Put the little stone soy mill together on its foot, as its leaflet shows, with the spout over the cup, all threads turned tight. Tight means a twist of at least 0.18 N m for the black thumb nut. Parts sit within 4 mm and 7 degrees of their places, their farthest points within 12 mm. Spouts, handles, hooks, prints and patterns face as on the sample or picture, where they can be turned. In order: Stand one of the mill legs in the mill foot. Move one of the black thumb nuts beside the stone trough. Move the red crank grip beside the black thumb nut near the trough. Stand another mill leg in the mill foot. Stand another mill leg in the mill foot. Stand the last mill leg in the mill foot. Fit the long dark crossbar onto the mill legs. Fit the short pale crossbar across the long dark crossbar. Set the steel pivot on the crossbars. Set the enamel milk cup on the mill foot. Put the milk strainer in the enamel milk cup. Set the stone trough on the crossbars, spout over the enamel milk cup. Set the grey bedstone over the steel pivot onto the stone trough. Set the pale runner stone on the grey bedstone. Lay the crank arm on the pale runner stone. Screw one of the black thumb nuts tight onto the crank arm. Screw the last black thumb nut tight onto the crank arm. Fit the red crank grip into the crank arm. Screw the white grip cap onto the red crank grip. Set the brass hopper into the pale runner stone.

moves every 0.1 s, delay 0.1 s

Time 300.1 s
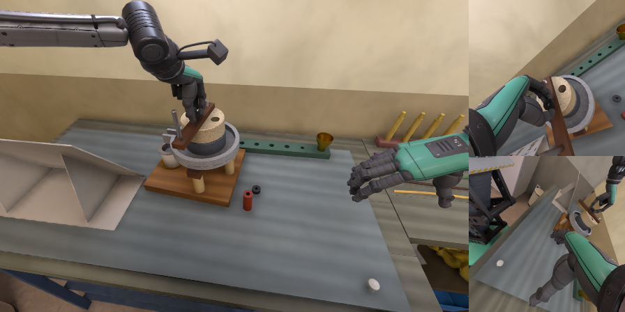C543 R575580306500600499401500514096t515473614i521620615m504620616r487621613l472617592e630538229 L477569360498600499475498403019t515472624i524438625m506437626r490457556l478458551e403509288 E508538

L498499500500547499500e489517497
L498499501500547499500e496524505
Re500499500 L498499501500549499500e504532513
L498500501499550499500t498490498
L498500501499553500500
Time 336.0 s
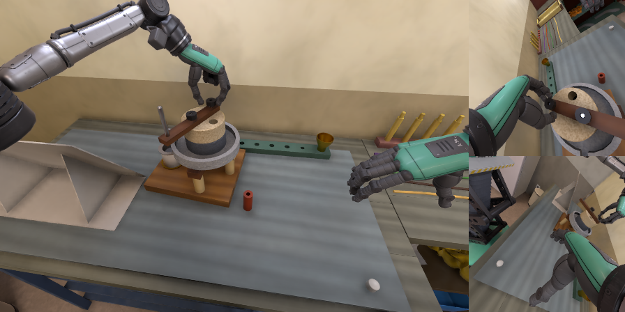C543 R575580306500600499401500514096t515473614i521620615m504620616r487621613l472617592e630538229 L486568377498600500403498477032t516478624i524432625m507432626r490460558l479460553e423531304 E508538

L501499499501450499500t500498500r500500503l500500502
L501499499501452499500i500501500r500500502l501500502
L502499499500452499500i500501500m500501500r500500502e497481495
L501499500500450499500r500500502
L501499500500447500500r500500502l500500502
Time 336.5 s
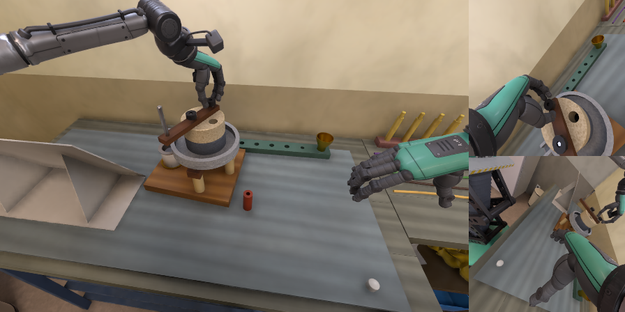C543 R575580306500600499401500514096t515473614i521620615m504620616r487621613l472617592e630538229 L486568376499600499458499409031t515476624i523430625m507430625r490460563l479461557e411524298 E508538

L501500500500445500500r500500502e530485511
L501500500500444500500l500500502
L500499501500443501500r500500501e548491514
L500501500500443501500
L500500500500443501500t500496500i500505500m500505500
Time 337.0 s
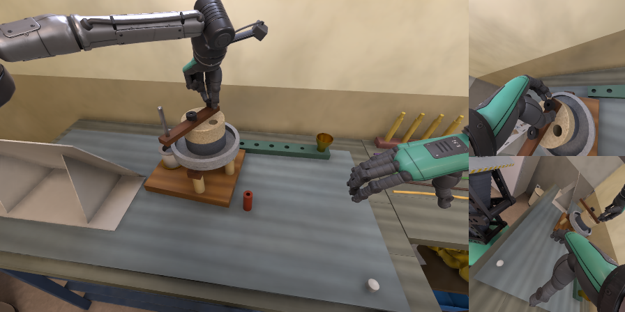C543 R575581306500600499401500514096t515473614i521620615m504620616r487621613l472617592e630538230 L486568377500600500544500410031t515476624i523430625m507431625r490460565l479461559e427517303 E508538

L500500499499444500500e560507508
L501500498499448500500i500505500m500505500
L501501498499456500500t500502500i500505500m500505500
L501501498499469500500i500505500m499500500
L500500499500485501500t500502500i500505500
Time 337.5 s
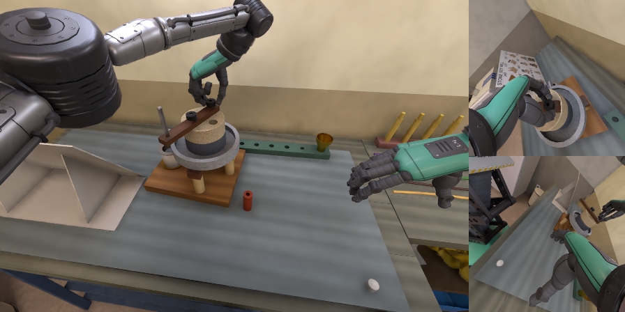C543 R575581306500600499401500514096t515473614i521620615m504620616r487621613l472617592e630538229 L485568377500600500599500488023t515474624i524437626m507436626r490460566l479461559e456522307 E508538

Lt500496500i500501499m500503499
L501500498t500492499i499503499m500505499r500500498l500500499
Lt501488498i499504498m500507498r500500497l501500497
Lt500491498
Li499505498r500500497
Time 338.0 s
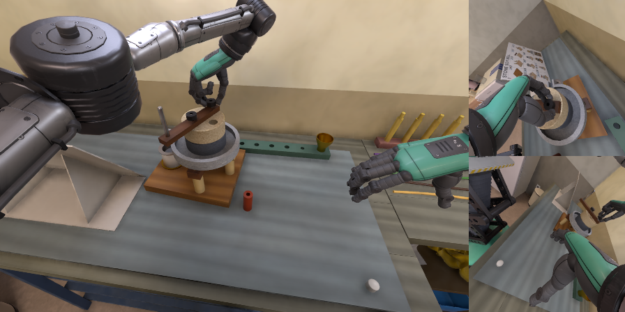C543 R575581306500600499401500514096t515473614i521620615m504620616r487621613l472617592e630538229 L486568376499600500600501496020t516472624i524438625m506437626r490460563l479461558e462523306 E508538

Lr500500497l501500498
Lt500492498l500500498
L500500500499506499500r500500497l500500498
L500500500499519499500l500500498
L499500500500534500500t500494498m500505498r500499497l500499498e453486503
L499500500500546500500t499495499i500503499m500504498l500499498
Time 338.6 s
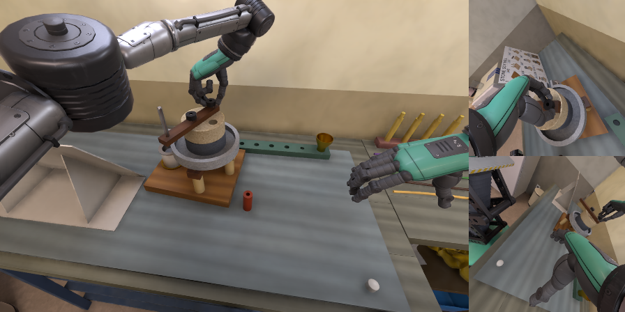C543 R575581306500600499401500514096t515473614i521620615m504620616r487621613l472617592e629538229 L485568377499600499599501484019t516472624i524438625m506437625r491460559l479461554e457522307 E508538

L499499500500553500500e441486495
L500499500499555500500t499492498r499499499l500499499
L500499499499556500500t500491498m500504499l500499499
Re501501500 L499500499500556499500t500490497i499504499r499499499e449504486
L499499500500556499500m500505498r500499499l500499499
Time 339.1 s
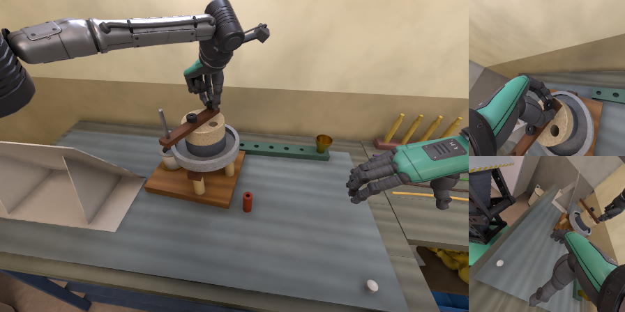C542 R575582306500600499401500514096t515473614i521620615m504620616r487621613l472617592e630538230 L486570377499600499547500412020t516472624i524438625m506437625r490459557l478459552e428518304 E508538

L499499500500556500500t499490498i499506499m500506498r500498499
L499499500500554500500e472512489
Re499503501 L498499500500551499500
L498500501500549499500
L498500501500549499500
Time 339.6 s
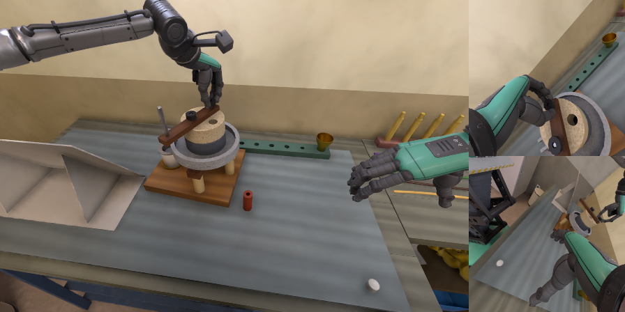C543 R575580306500600499401500514096t515473614i521620615m504620616r487621613l472617592e630538229 L486568376499600499453499412019t516472624i524438625m507437625r490457556l478458551e411522298 E508538

L498500502499549500500
L498500502499551500500
L498500502499553500500t498491498i499505499
L499500502499548499500t499496499i500502499m500502499
L499501501499539499500t499500500i500500499m500499500
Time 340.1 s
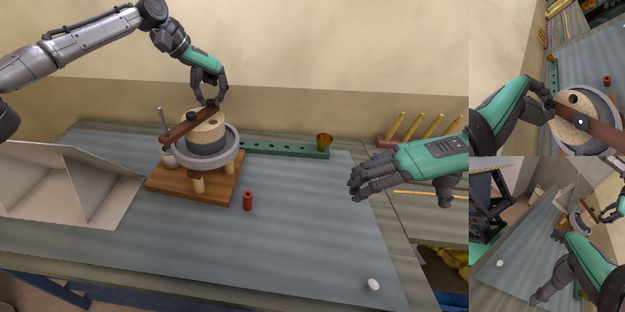C543 R575581306500600499401500514096t515473614i521620615m504620616r487621613l472617592e630538230 L486568376498600500401498484020t517472624i524438626m507437625r490457556l478458551e422531304 E508538

L499501501500524500500t499501500i500499500
L499500500500508500500t499502500i499499500m500498500
L499500500499491500500t500503500i499499500m500497500
L499500499499476500500t500505500i500497500m500495500e462500492
L499500499500462500500t500502500i500497500
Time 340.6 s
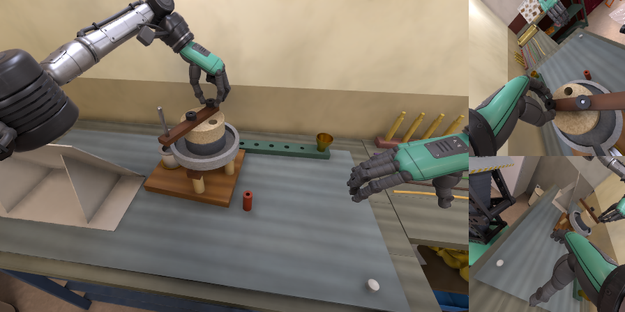C543 R575581306500600499401500514096t515473614i521620615m504620616r487621613l472617592e629538229 L485568377500600500401500515024t516474624i524435626m507435626r490457556l478458551e434531307 E508538

L499500499501451500500
L500498499501448499500i500498500m500498500r500502504l500502504
L501498499501450499500m500499500e472483484
L502499499500452499500t499500500r500501503l500501502
L502499499500452499500r500501506l501502503
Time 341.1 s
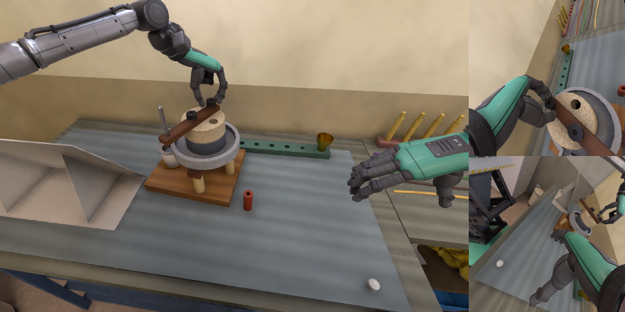C543 R575580306500600499401500514096t515473614i521620615m504620616r487621613l472617592e630538229 L485568377499600500416499446030t516476624i524431626m507431626r490458558l478459553e412527299 E508538

L501500500500450499500r500501505l501502503
L500499500500447499500e517482505
L500500500500445500500r500500502l501500502
L500499500500444501500r500500502
L501500501500444501500e547489514
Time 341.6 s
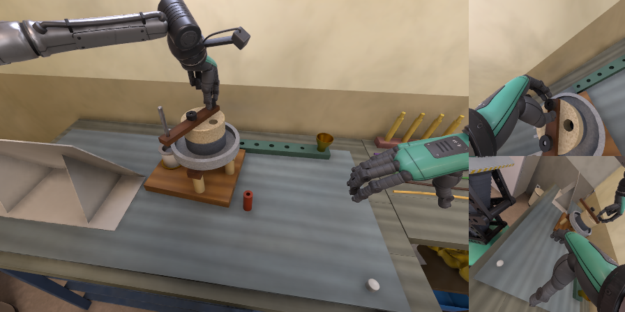C543 R575581306500600499401500514096t515473614i521620615m504620616r487621613l472617592e630538229 L485569376500600499501499400031t515476624i524431626m507430626r490460564l479462557e417518300 E508538

L501500501500443501500l500500501
L500499500500443501500t500496500i499505500m500505500l500499501
L500501498500444500500t500494500i499506500m500506500
L500501498500446500500i500507500m500506500
L501501499499454500500t500501500i500507500m500506500
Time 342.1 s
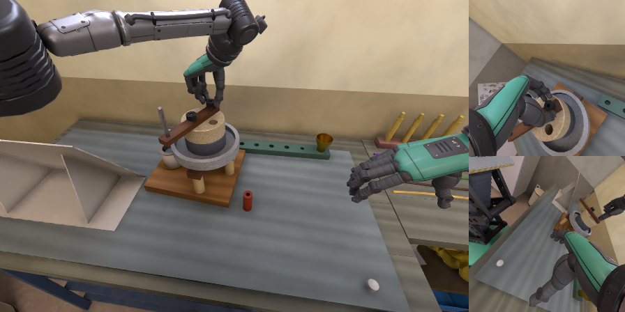C543 R575581306500600499401500514096t515473614i521620615m504620616r487621613l472617592e629538229 L485569377500600501585500448025t515474625i524434626m507434626r490460566l479461559e443518306 E508538

L501500499499466500500i500506500m500506500
L500500499499482500500t501495499i500502499m499502499
Lt501489498i499502499m499503498r500500498l500500499
Lt501485497i499504498m499505497r500500497l500500497
Lt501489498m500505498
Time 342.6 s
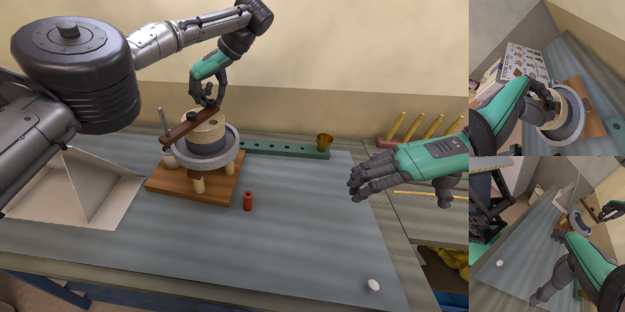C543 R575581306500600499401500514096t515473614i521620615m504620616r487621613l472617592e630538229 L485569377500600500600500496021t515474625i524440626m506437626r490460566l479461559e462523306 E508538

L500500499t500491498i499506498r500500497
Lt500490498r500500497l501499498
Lt500489497i499507498m500506497l501499498
Lt500488497r500500497l501499498
L500500499500504500500l500500498
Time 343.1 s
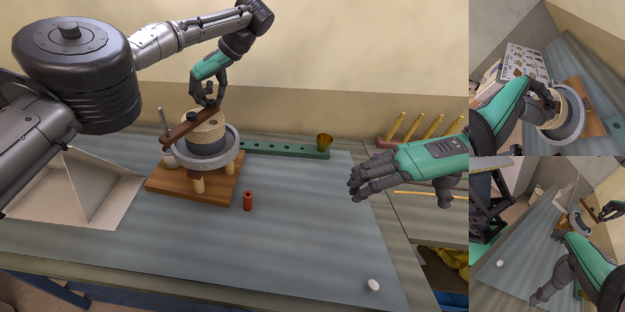C543 R575581306500600499401500514096t515473614i521620615m504620616r487621613l472617592e630538229 L485569377500600500600500496019t515472625i524439626m506437625r490460561l479460555e462523306 E508538

L500500499500516500500r500499497l500500498e474489502
L499500499500530500500l500500498
L499499499500544500500t500492498i499505498m500505498r500499498l500499498
L499499499500552500500t499491498e441485495
L499499499500556500500t499490497i498506498r499499499
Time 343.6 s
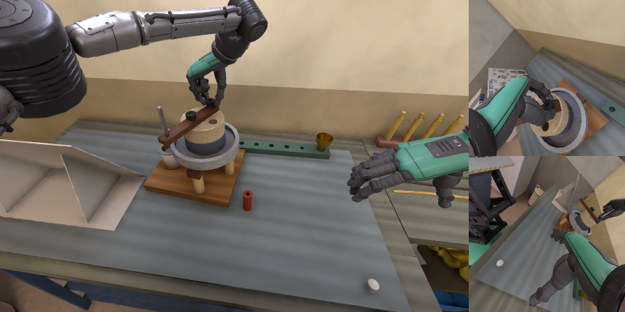C543 R575581306500600499401500514096t515473614i521620615m504620616r487621613l472617592e629538229 L485568377499600500586501449020t515472625i524439626m507437625r490459557l479459552e447518306 E508538

L499499499499556500500t499488497r499499499l500499499
L499499499500556500500e449502487
L499499500500556500500r500499499
L498499500500556500500
L497499500500555500500m499506498r500499499e468514489
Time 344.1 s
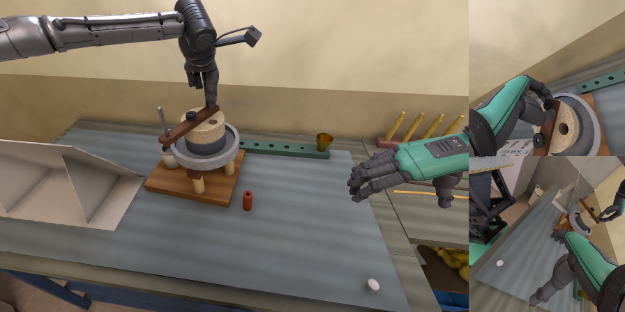C543 R575581306500600499401500514096t515473614i521620615m504620616r487621613l472617592e629538229 L486569376499600499503499400020t515472624i524438626m507437625r490458556l478458551e420517301 E508538

L497499501500553499500
L497499501500550499500
L497499501501549499500
L497499502501548499500
L497499503500550500500
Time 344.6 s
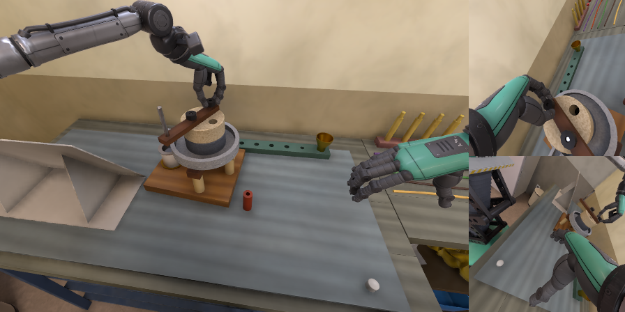C543 R575580306500600499401500514096t515473614i521620615m504620616r487621613l472617592e629538229 L486568376499600500422499438019t515472624i524438626m506437625r490457556l478458551e411525298 E508538

L498499503500553500500t498490497
L498500502500550499500t499495499i500504499m500503499
L499500502499542499500t499500500i500501500m500499500
L499500502499527500500t500501500i500499500
Lt500502500i499499500m500498500
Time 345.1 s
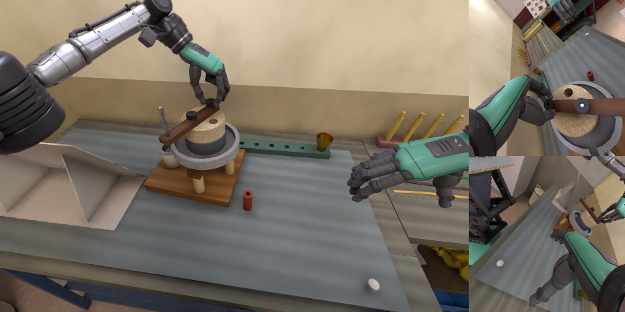C543 R575580306500600499401500514096t515473614i521620615m504620616r487621613l472617592e630538229 L486568377500600500401500516021t515472625i524436626m506436626r490457556l478458550e431531307 E508538

L499500500500494501500t500502500i499498500m500497500
L498500499500479500500t500503500i499497500m500496500
L498500499501465500500t500503500i500495499m500496500r500501502l500501501
L499499500501453500500t500502500r500502506l501502505e447497482
L500498499501448499500r500501504l500502504
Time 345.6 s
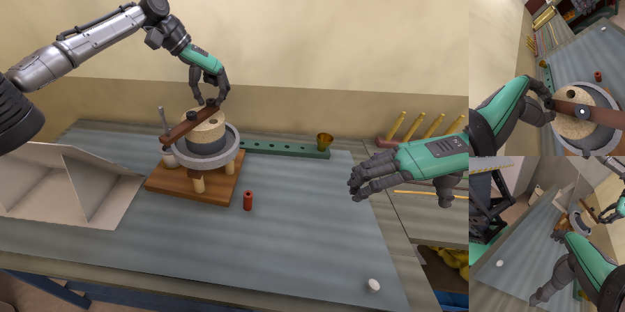C543 R575580306500600499401500514096t515473614i521620615m504620616r487621613l472617592e630538229 L485569377498600500401498484029t515476625i523432626m506431626r490458557l478458551e425532305 E508538

L501499499501448498500r500501507l501502506
L502499499500450499500
L502499499500451499500t500499500i500501500r500501505l501501504e494481494
L501499500500450499500r500500502
L500499500500448500500
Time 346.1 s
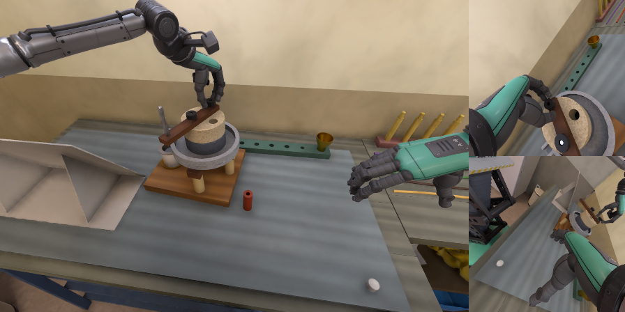C543 R575580306500600499401500514096t515473614i521620615m504620616r487621613l472617592e630538229 L485568376499600499445499416031t515476625i523430625m506431626r490460565l479461558e411525298 E508538

L501499500500445500500r500500501e527484510
L501500500501444500500
L501499501501444500500
L500501500500443501500e551495515
L500500500499443500500t500496500i500503500m500504500
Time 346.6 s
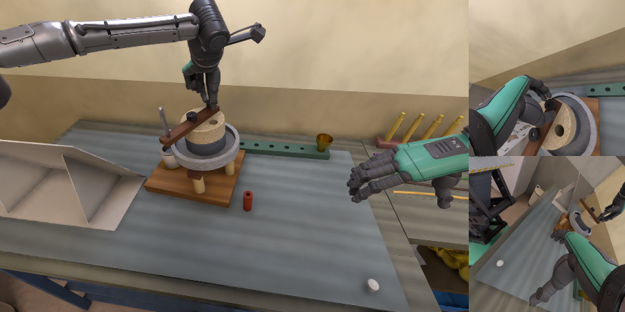C543 R575581306500600499401500514096t515473614i521620615m504620616r487621613l472617592e630538230 L485569377500600500538500408030t515475625i523431625m506431626r490460566l479461559e424519303 E508538

L501500500499444500500t500495500i500505500m500506500
L501501499499446500500t500499500
L500501498499453501500i500505500m500506499
L500501498499464501500i500505500m500503499
L500501498500481500500i500505500m500501500
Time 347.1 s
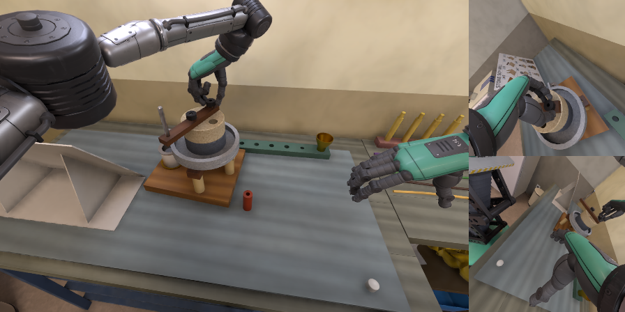C543 R575580306500600499401500514096t515473614i521620615m504620616r487621613l472617592e629538229 L485568377499600500599501485023t515475625i523437625m506437625r490460566l479461559e454522307 E508538

L501500499500494500500t501497500i500501500m500501500
L500500499t501493499i499502499m500503499r500500499
Lt501488497i499504498m500505498r500500497l500499498
Lt501487497i499506498m500506498l501500497
Lm500505498r500500497
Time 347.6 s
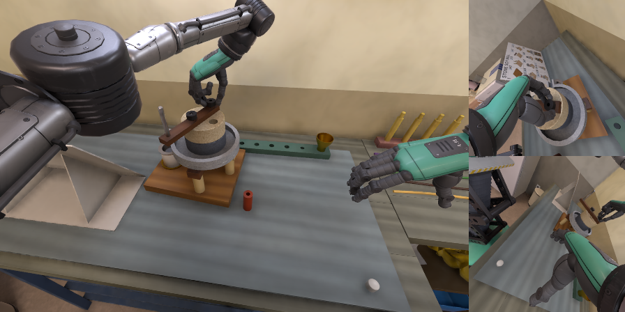C543 R575580306500600499401500514096t515473614i521620615m504620616r487621613l472617592e630538229 L485569376499600500600501496020t515473624i524438625m506438625r490460565l479461558e462524306 E508538

Lt501490497m500506498r500500497l501499497
Lt501492498m500505498r500500497l500500498
L500500500500503500500r500500497l500500498
L500500500500515500500i499505499r500500497l500500498e478492503
L500500500500529500500m500504499l500499498
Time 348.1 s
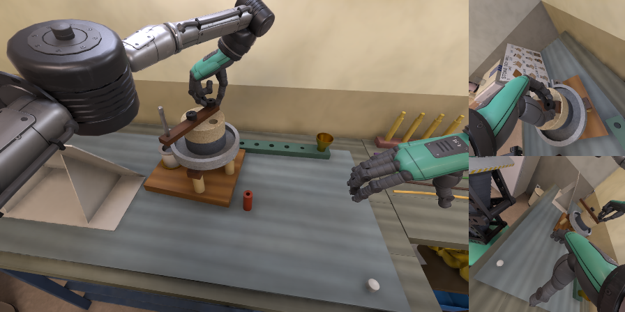C543 R575581306500600499401500514096t515473614i521620615m504620616r487621613l472617592e630538229 L485569377499600500600501492020t515473624i524438625m506438625r490460560l479461554e461524306 E508538

L500499500500542499500e446485500
L500499501499551499500t500491498r500499498l500499499
L500499500499555500500e443491493
L501499500500555500500
L501500500500555500500t500489497m500504498r499499499l500499499e449502487
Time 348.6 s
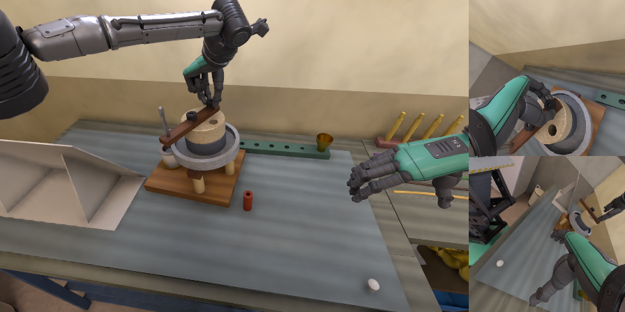C543 R575581306500600499401500514096t515473614i521620615m504620616r487621613l472617592e630538229 L485569377499600499568500427020t515473624i524438626m506439625r490459558l479459552e435518306 E508538

L500499499500556499500t500488497i499506498m500505498
L500499499500556499500t500487497r500499499
L500500499500555500500i499507498r500499499e469513488
L500499500500552500500m499506498
L500499500499550500500t499489497r500499499
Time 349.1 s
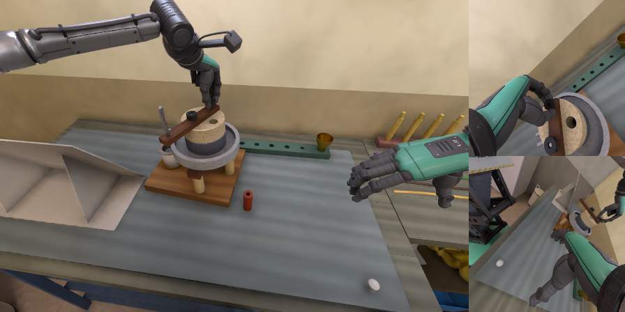C543 R575580306500600499401500514096t515473614i521620615m504620616r487621613l472617592e630538229 L485568376499600500465500406019t516472624i524437626m507438625r490458556l478458551e413521298 E508538

L499499500499548499500
L499500500499548499500e511513507
L499500500499550500500
L499500500499553500500
L500501500499550500500t500495499i499505499m500503499
